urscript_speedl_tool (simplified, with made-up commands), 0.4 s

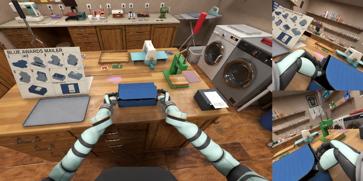R 110 453 402, -68 37 63, 68 -1 74, 26, tips 13 21 104, 18 61 104, 3 58 105. L -103 453 391, 61 38 69, 75 0 -66, 6, tips 14 -26 106, 19 -46 107, 3 -44 105. Base. Head 0 42. Camera 540, 0 73 69, 100 0 0

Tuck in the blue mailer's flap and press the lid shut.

right: speedl(in_tool([-0.010, -0.032, -0.045, 0.00, 0.00, 0.00]), a=5)
right: rq_move(177)
right: set_thumb([0.000, 0.000, 0.000])
right: set_index([0.000, -0.008, 0.002])
right: set_middle([0.000, 0.000, 0.000])
left: speedl(in_tool([0.000, -0.001, -0.002, 0.00, 0.00, 0.00]), a=5)
left: rq_move(255)
left: set_thumb([0.000, 0.000, 0.000])
left: set_index([0.000, 0.000, 0.000])
left: set_middle([0.000, 0.000, 0.000])
set_base([0.000, 0.000, 0.000])
set_head([0.00, 0.00])
